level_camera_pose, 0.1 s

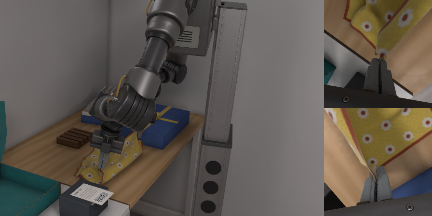R -49 713 1505, -18 98 -8, -72 -7 69, 2. L -162 713 1239, -20 98 3, 98 20 -3, 2. Base. Camera 1560, 3 36 93, 100 -7 0
R488678626482598492428493569002 L459678560480598503598520497002 B500500500

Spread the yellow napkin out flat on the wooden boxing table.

R494686624492600495427498568000 L466686557491600501599509495005
